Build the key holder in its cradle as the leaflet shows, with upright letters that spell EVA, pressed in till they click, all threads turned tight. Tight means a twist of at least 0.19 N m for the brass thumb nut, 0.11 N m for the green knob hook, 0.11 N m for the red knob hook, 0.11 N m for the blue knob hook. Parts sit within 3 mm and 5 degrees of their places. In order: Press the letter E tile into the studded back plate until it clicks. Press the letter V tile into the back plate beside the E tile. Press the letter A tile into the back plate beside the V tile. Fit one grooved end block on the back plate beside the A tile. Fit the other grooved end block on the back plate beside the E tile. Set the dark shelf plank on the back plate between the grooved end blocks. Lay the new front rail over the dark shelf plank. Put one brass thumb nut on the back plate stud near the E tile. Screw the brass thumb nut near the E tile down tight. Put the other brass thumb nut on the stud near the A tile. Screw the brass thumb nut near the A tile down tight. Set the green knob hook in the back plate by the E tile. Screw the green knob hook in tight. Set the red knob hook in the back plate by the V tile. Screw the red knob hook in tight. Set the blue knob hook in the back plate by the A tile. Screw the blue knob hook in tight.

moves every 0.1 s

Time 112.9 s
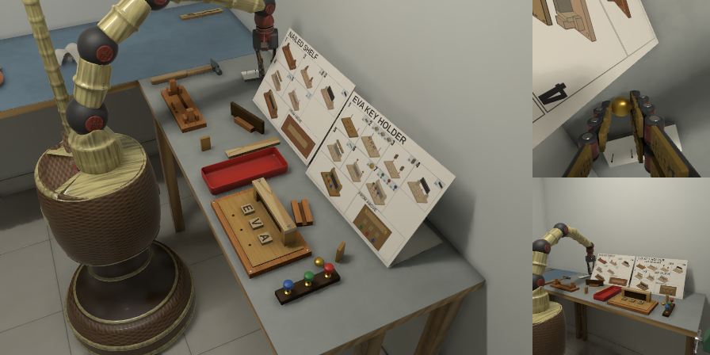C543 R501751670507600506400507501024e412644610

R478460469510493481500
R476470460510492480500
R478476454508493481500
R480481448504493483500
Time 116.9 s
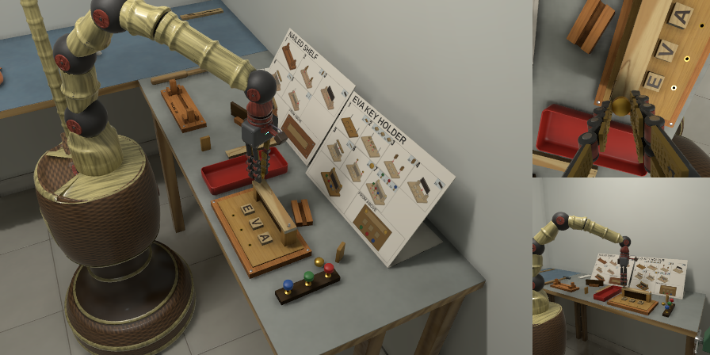C543 R494738515498600502428500430024e403636553

R502498496506500506500
R500501499
R498500502500500500500
hold
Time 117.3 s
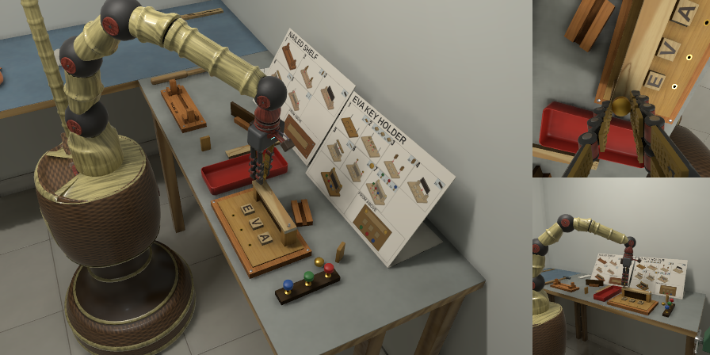C543 R495739514492599507428500430024e407638551

R498499501
hold
R498499499
R498498499
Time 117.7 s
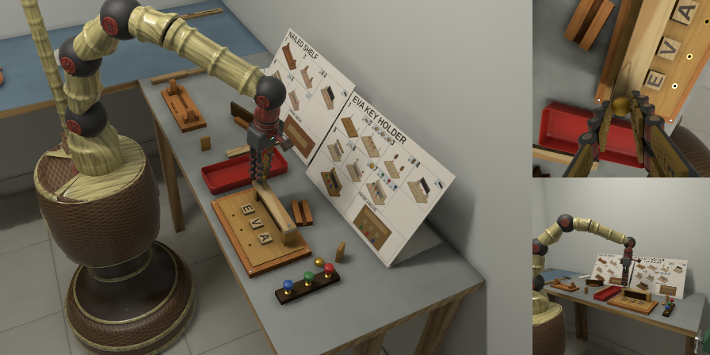C543 R495739514492599507428499430024e407638550

R498498499
R499498500
R500498500
R500499501
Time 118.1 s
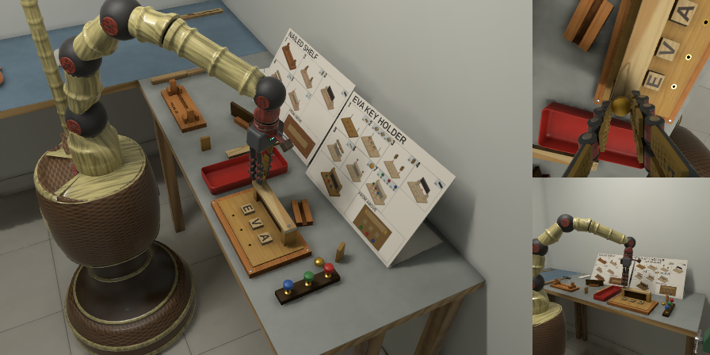C543 R495739514492599507428499430024e408638550

R499500501
R498501501
R498501501
R498500501
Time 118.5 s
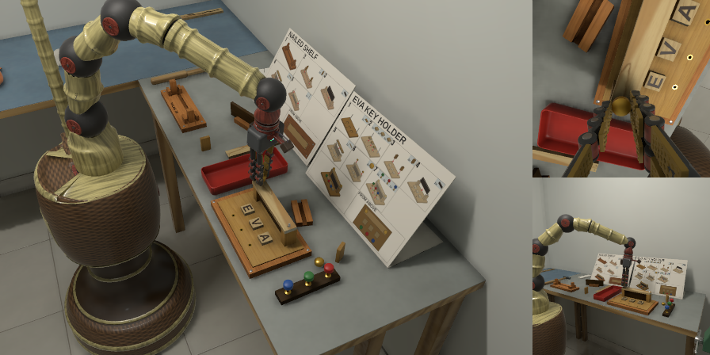C543 R495740514492599507428499430024e408639550

hold
hold
R497499502495523497500
R495499503491546494500
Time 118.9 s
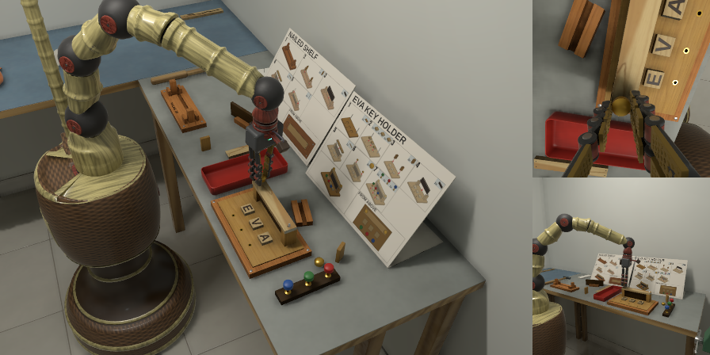C543 R495740514496600504415499447024e406638551

R494499504492557495500
R496499503497557498500
R500499500500545500500
R500499499500530501500
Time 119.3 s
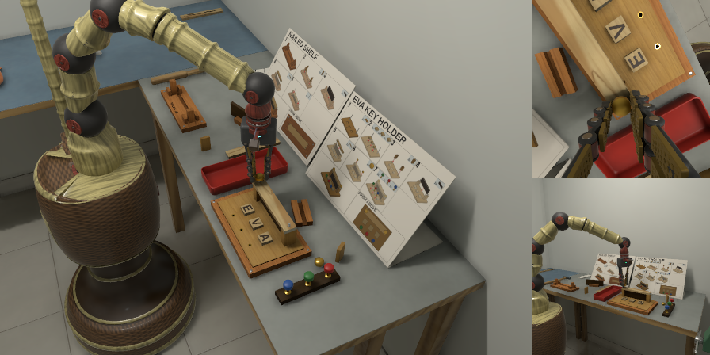C543 R493740515500600500401500511024e402635554

R499499500500521500500
R498500501500519500500
R498500501500520500500
R499500501500521500500
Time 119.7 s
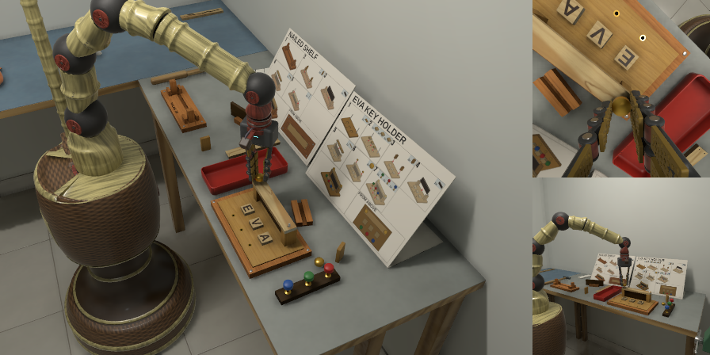C543 R494740514500600500410500544024e402635554

R499500501500534500500
R499500502500549500500
R499500502500557500500
R499500502500559500500
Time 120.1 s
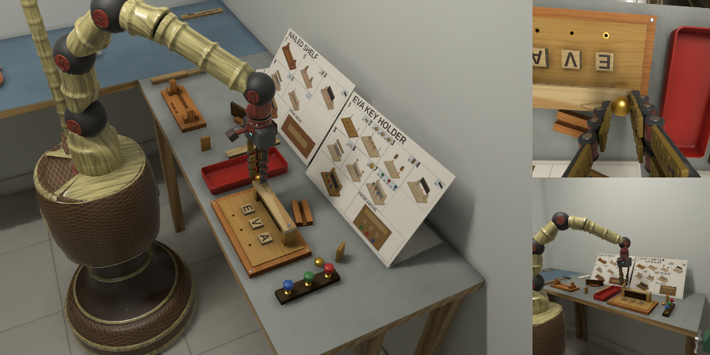C543 R494740515500600500460500591024e402635554

R499500501500559500500
R499500501500557500500
R499500501500545500500
R499500501500530500500
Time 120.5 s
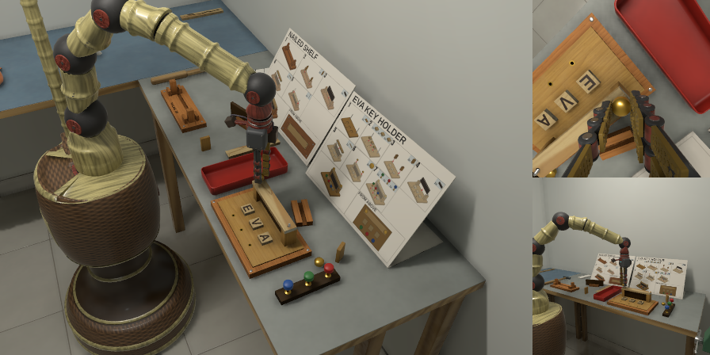C543 R494740515499600500530500595024e402635554

R498498500500522499500
R498497500500520499500
R498497501500519500500
R499498501500521500500
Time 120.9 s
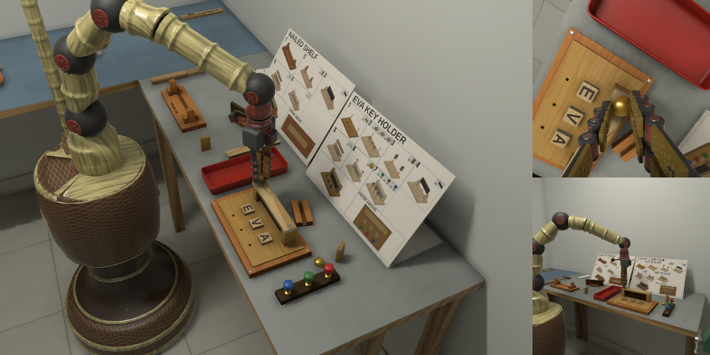C543 R494740515500600500557500582024e402635554

R499498500500534500500
R498498500500548500500
R498498500500556500500
R499498501500557500500
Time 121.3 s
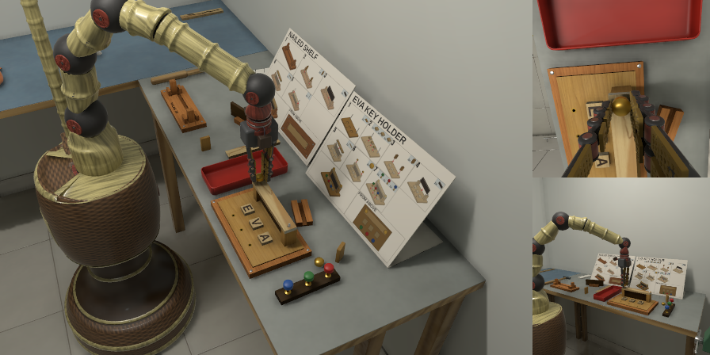C543 R494740515500600500596500527024e402635554

R499498501500545500500
R499498501500530500500
R499498500500522500500
R499497500500520500500
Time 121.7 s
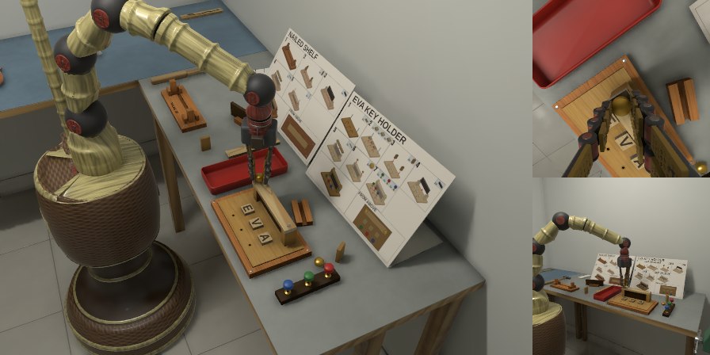C543 R494740515499600500598501483024e402635554

R499497501500519499500
R499498501499521499500
R499498501499534500500
R499498501500549500500
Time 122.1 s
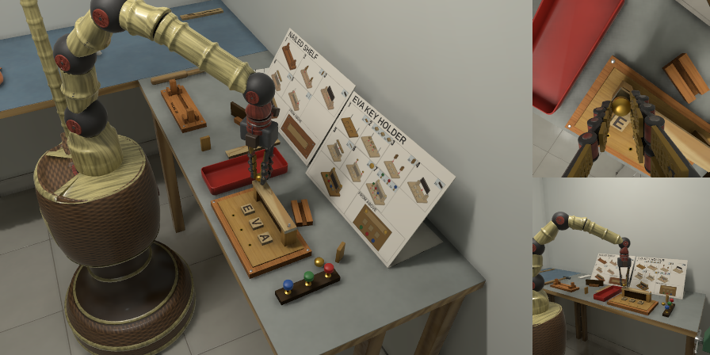C543 R493740515500600500588500452024e402635554

R499498500500557500500
R499498500500559500510
R499498500500559500509
R500498500500554499500
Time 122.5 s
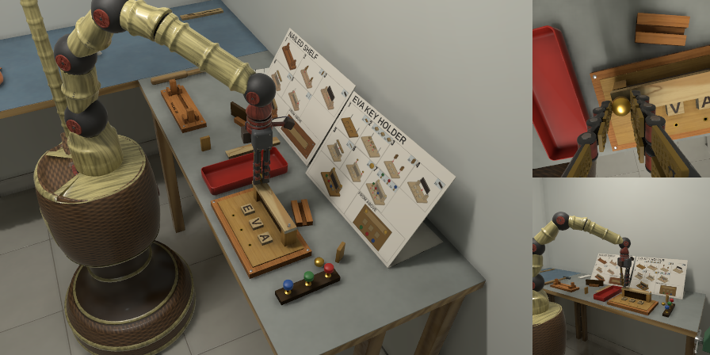C543 R494740515499600500513500401028e402635554

R499498500500516499500
R498498501500471500500
R498498501500446500500
R499498501500440499500
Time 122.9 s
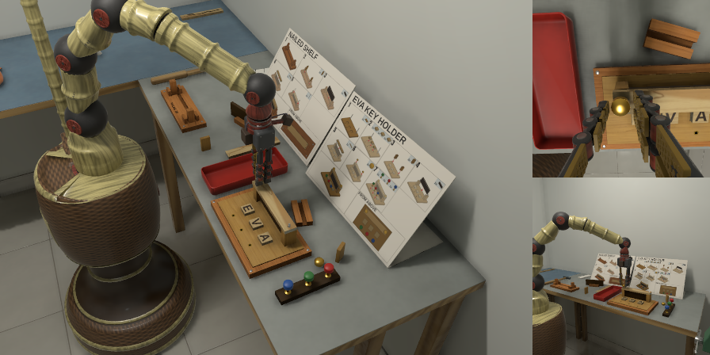C543 R494740515500600500550500413033e402635554

R499498500500439499500
R498498500500439500500
R498498500500440500500
R499498501500440500500
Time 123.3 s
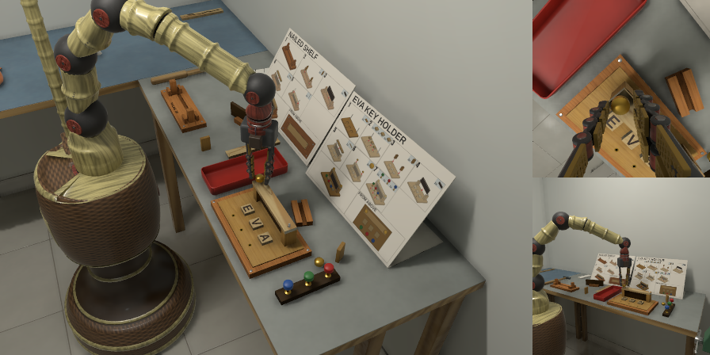C543 R494740515500600500599500483033e402635554

R499498501500440499500
R498498501500439499500
R498498500500439500500
R498498500500440500500
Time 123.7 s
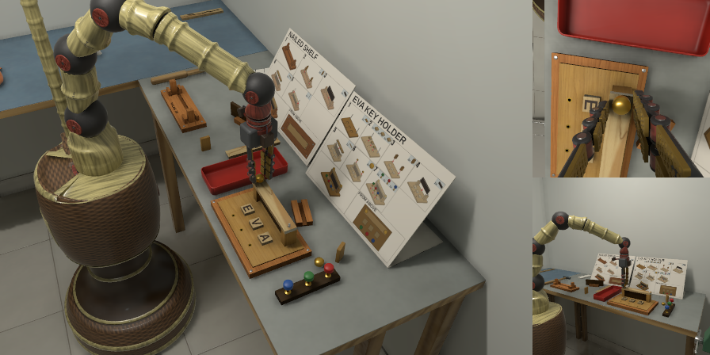C543 R494740515500600500576500565033e402635554

R499499501500440500500
R499499501500440500500
R499498501500440500500
R499498500500441500500
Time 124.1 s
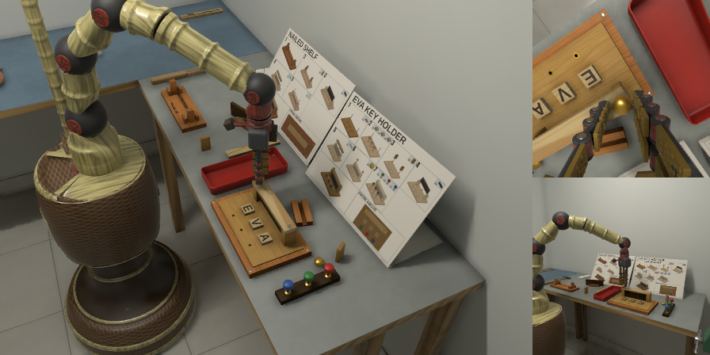C543 R494740515500600500499500600033e402635554

R498498500500454500500
R498499500500470500500
R499498501500478499500
R499498501500480499500
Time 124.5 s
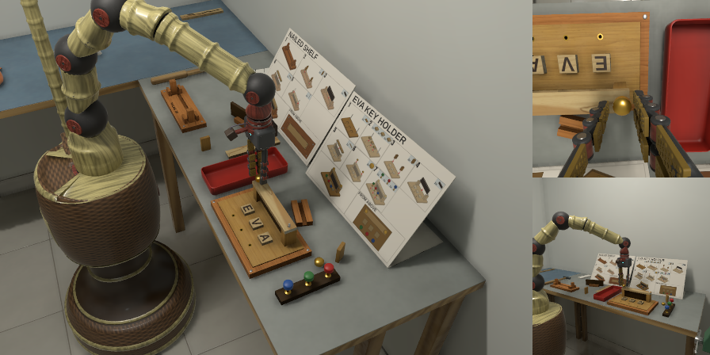C543 R494740515500600500455500589033e402635554

R498498501500480500500
R498499500500479500500
R499498500500466500500
R499498500500451500500
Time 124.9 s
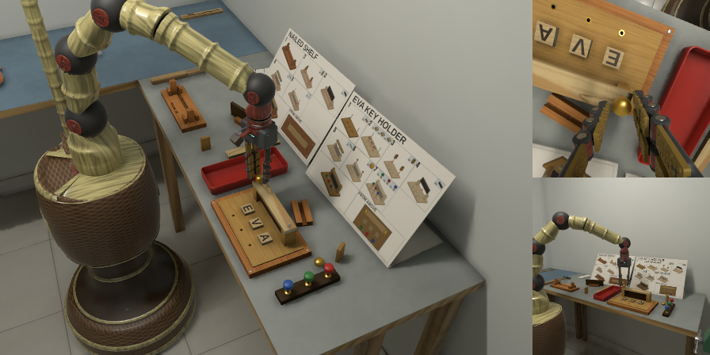C543 R494740515500600500428500570033e402635554

R499498501500442500500
R498499501500440499500
R498498501500439499500
R498498500500439500467
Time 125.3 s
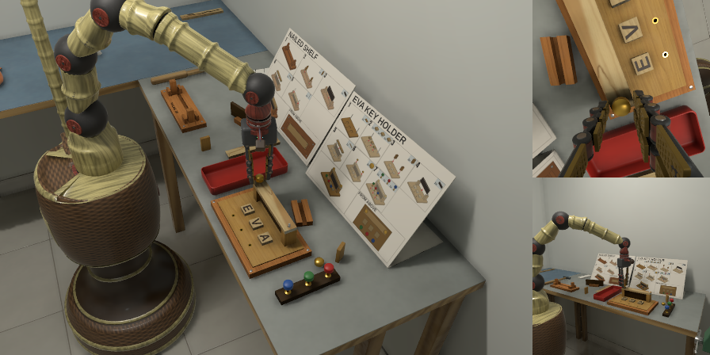C543 R493740515500600500402500481033e402634554

R499498500500440500500
R499499501500443500500
R499498501500462500500
R499498501500484500500
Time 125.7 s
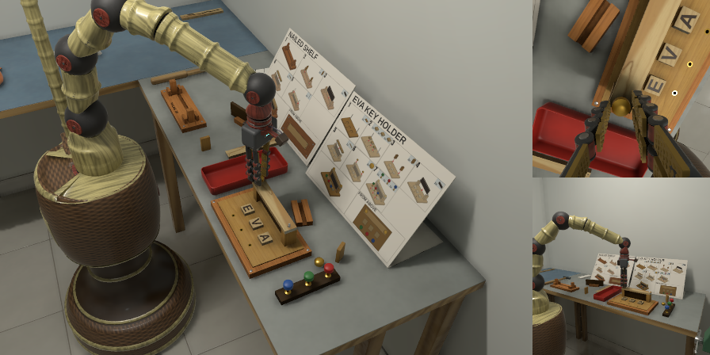C543 R494740515500600500433499426030e402635554

Re500506499
hold
hold
hold
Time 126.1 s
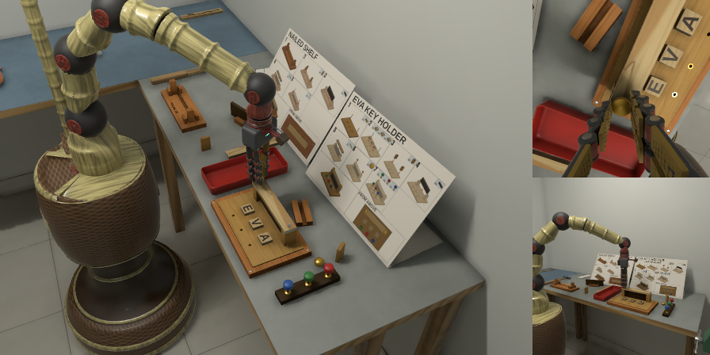C543 R494740515499600500435500424024e402635554

hold
R498498500
hold
R497498500
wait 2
R498498500500524500500
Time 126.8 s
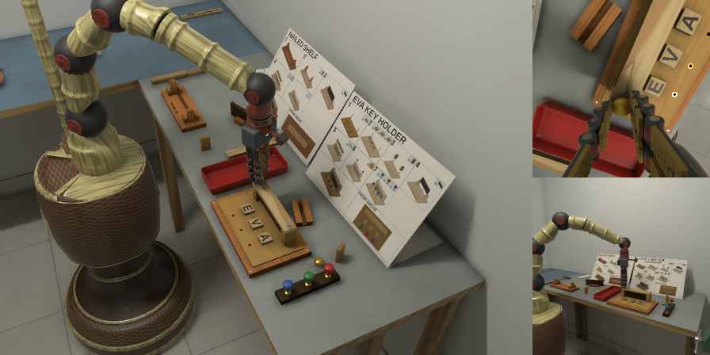C543 R494740515500600500435500424024e402635554

R498499500500549500500
R498499500500560500500
R498499500500560500500
R498499500500560500500
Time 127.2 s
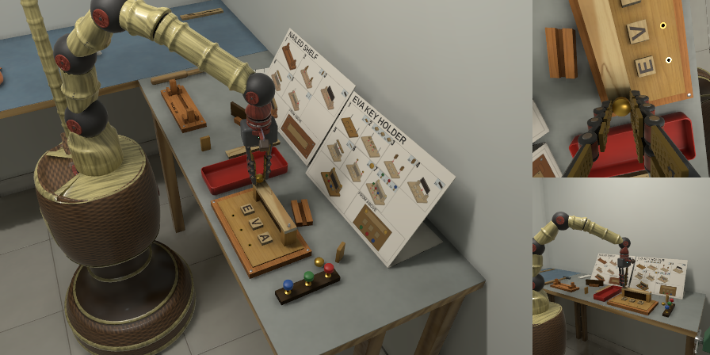C543 R493740515500600500400500491024e402635554

R498499501500561500500
R499499501500561500500
R499499501500560500500
R499499501500560500500
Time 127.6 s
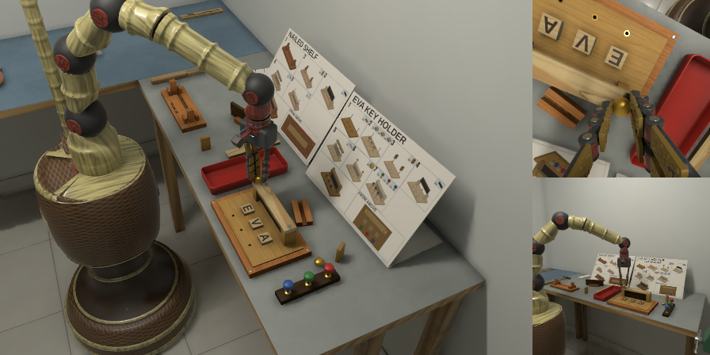C543 R493740515500600500422500563024e402635554

R499499500500560500500
R500499500500560501500
R500499500500560501500
R500499500500561500500
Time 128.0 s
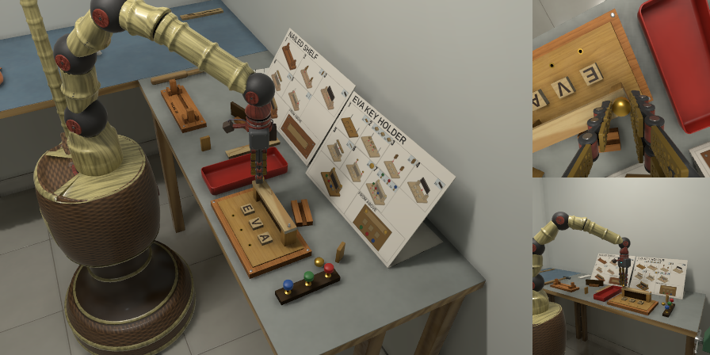C543 R493740515499600500497500600024e402635554

R499499500499558500500
R499499500499544500500
R499499499500529500500
R499499499499522500500
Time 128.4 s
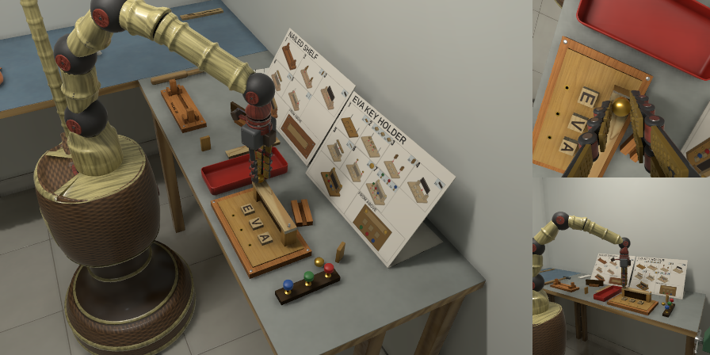C543 R493740515500600501567500574024e402635554

R499499499499520500500
R499499499499520499500
R499499499499523500500
R499499499499536500500
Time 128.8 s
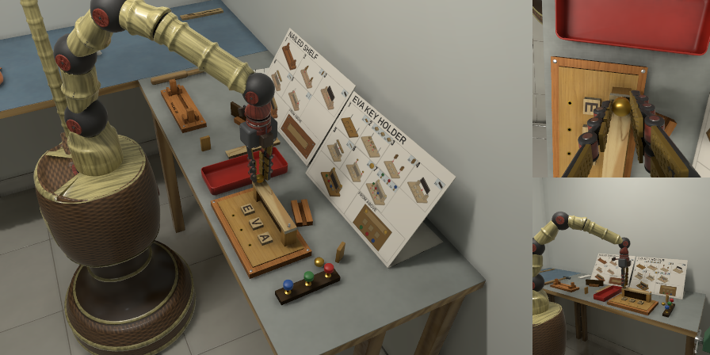C543 R493740515500600500587500550024e402635554

R499499499499550500500
R499499499499558500500
R499499499499560500500
R498499498499561500500
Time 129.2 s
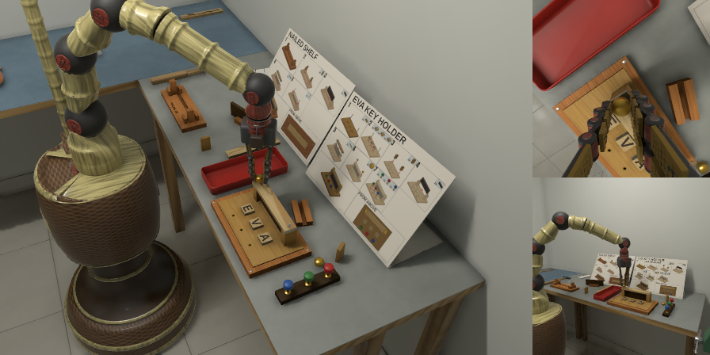C543 R493740515500600500597500474024e402635554

R498499498499561500500
R498499498500560501500
R498499499500560501510
R498499499499560501509
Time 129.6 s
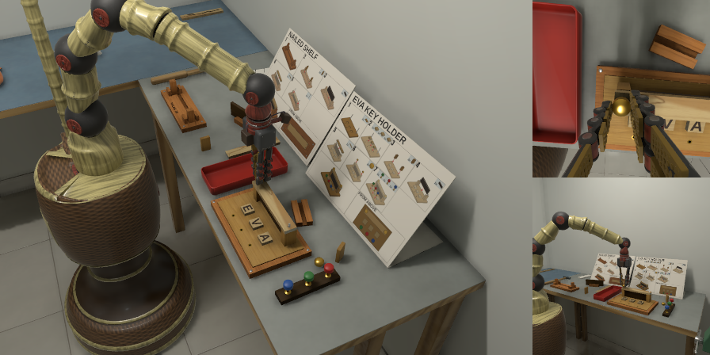C543 R494740515500600501542501409024e402635554

R497499499499552500500
R497498499499512500500
R498497500500468500500
R500497501500445500500
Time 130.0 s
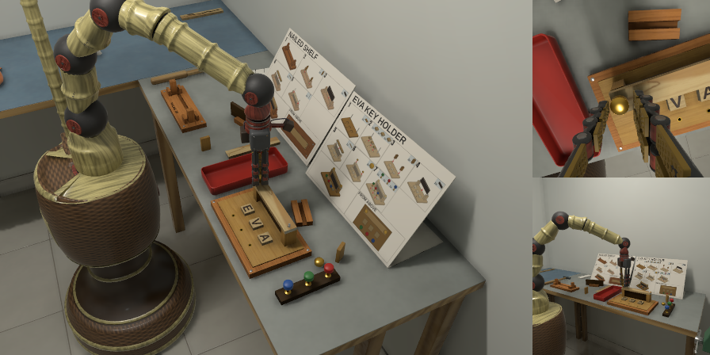C543 R493740514500600500522500403033e402634554

R499498501500440500500
R498498501500439500500
R498498501500439500500
R499498501500440500500
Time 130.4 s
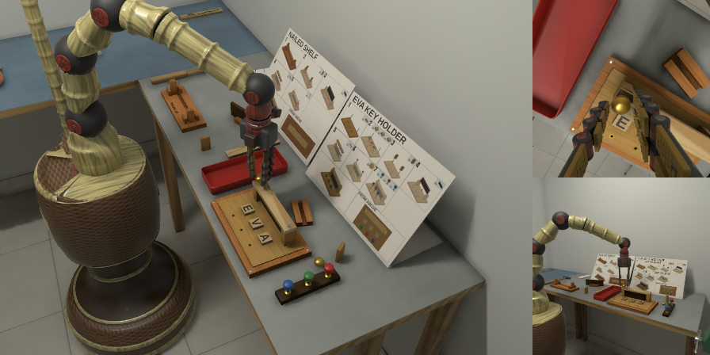C543 R493740515500600500584500445033e402634554

R499499501500440500500
R499499500500440500500
R498498500501440500500
R498498500501439499500
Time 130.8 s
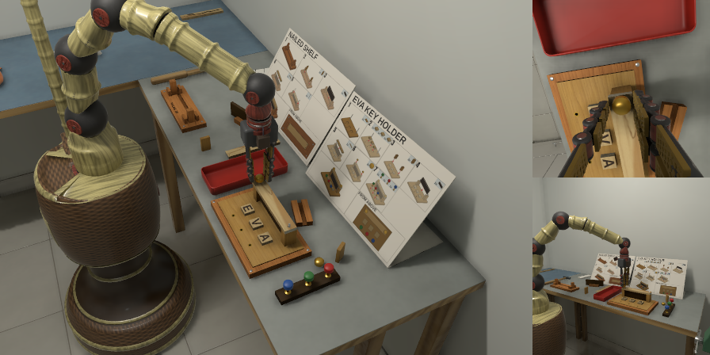C543 R493740515499600500592500539033e402635554

R499498500500439499500
R499498501500440500500
R499498501500440500500
R499499501500440500500
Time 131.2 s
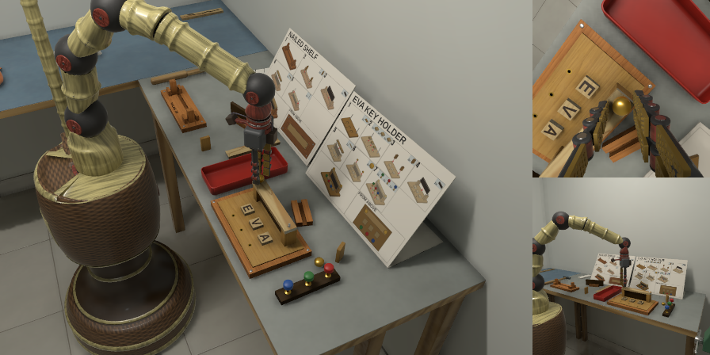C543 R493740515500600500529500596033e402634554

R498498500500440499500
R498498500500440499500
R498498500500439500500
R499498501500439500500
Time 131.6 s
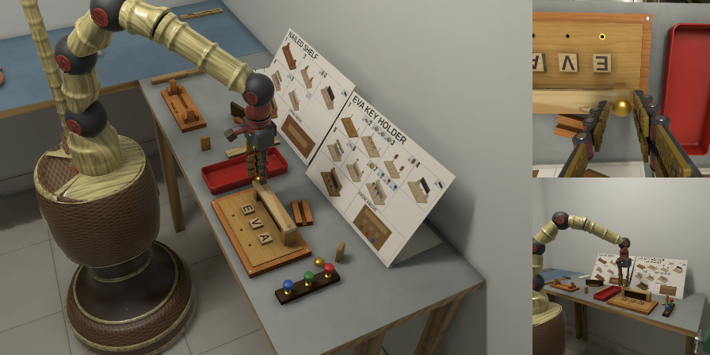C543 R493740515500600500445500583033e402634554

R500498501500440499500
R499498501500440499500
R498498500500440500500
R498498500500440500500
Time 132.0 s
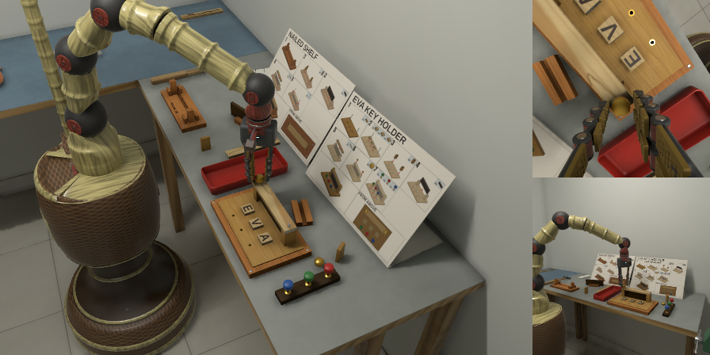C543 R493740515500600500402500522033e402634554

R499499500500440499467
R499498501500439499500
R498498501500443500500
R498498501500464500500
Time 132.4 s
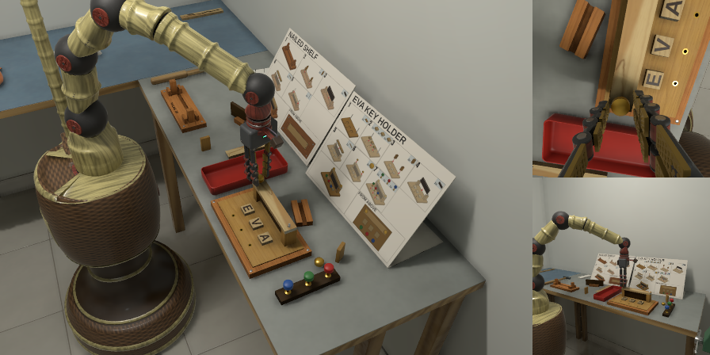C543 R493740515500600500427500432032e402634554

hold
R499498500500498500500
Re500507499
hold
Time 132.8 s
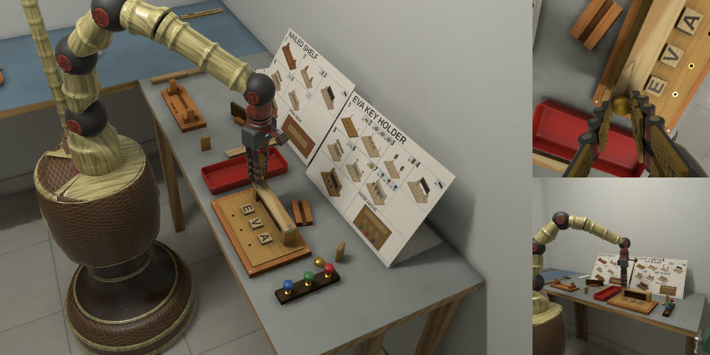C543 R493740515499600500435500424025e402635554

hold
hold
R498498500499524500500
R498499500499549500500
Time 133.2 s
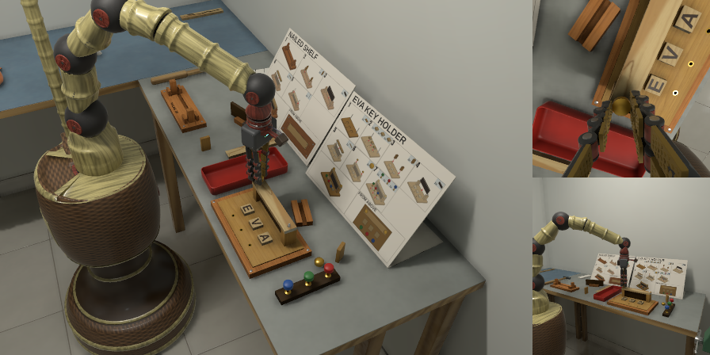C543 R493740515500600500427500432024e402635554

R498499500500560500500
R498499500500561500500
R498499500499561500500
R498499500499560501500
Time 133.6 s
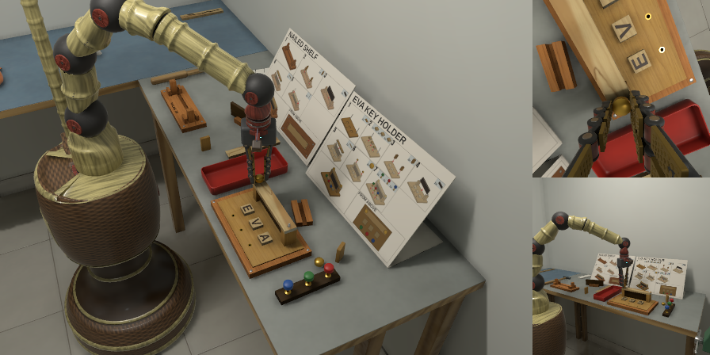C543 R493740515500600500401500512024e401635554

R499499500500560501500
R499499500500561500500
R499499500500561500500
R499499500500560500500
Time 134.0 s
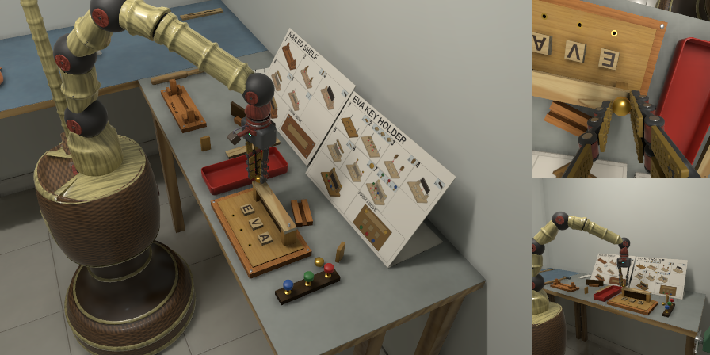C543 R493741515500600500446500584024e402635554

R499499500500560500500
R499499500500560500500
R499499500500561500500
R499499500500561500500
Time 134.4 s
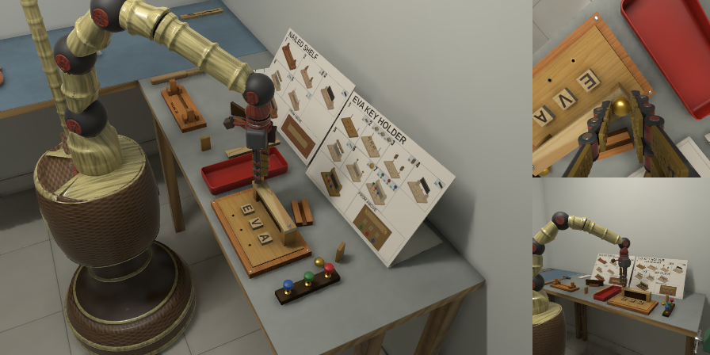C543 R493741515500600500530500595024e402635554

R499499500500560500500
R499499500500560500500
R499499500500560500500
R499499499500561500500
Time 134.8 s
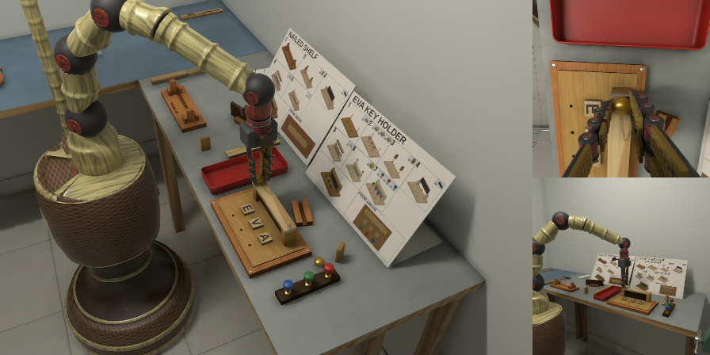C543 R493741515500600500588500548024e402635554

R499499499499561500500
R499499499499560500500
R499499499499560500500
R499499499500561500500
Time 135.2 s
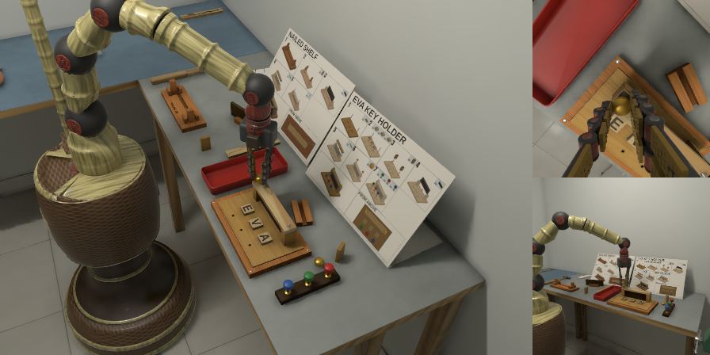C543 R493741515500600500589500454024e402635554

R499499499500561500500
R499499499499560501510
R499499499499560501509
R499499499499552500500
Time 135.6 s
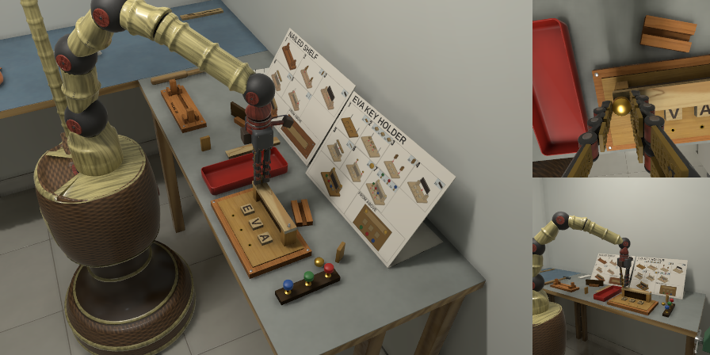C543 R493741515500600500521500402024e402635554

R499498499500512500500
R499498499500468500500
R499498500500445499500
R498498502500440499500
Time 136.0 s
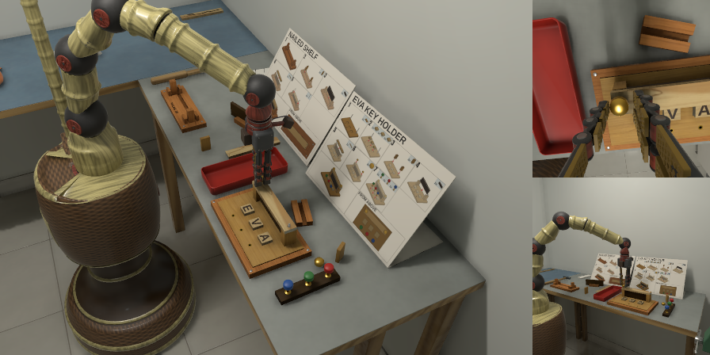C543 R494741514500600501543501409033e402635554

R498498502500439499500
R498498501500439500500
R499498500500440500500
R499498500500440499500
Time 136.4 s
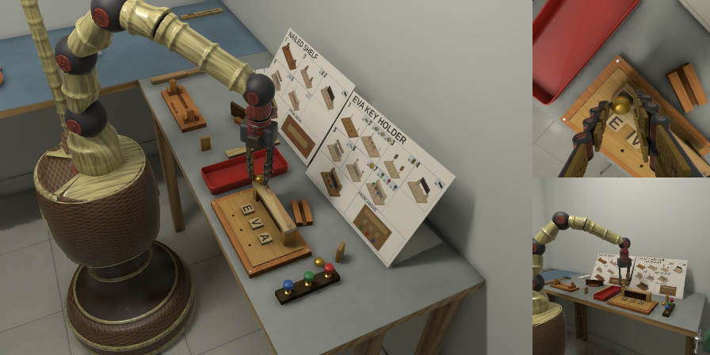C543 R493741515500600500594501465033e402635554

R498498500500439499500
R498498501500439500500
R499498501500440500500
R499499501500440500500
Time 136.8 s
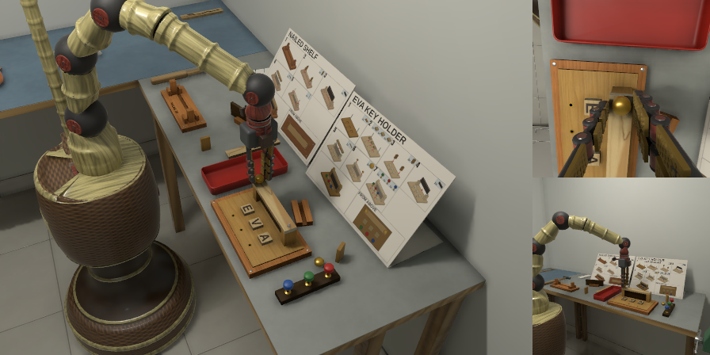C543 R493741515500600500581500559033e402634554

R499498500500440499500
R498498500500440499500
R498498500500440500500
R499498501500440500500
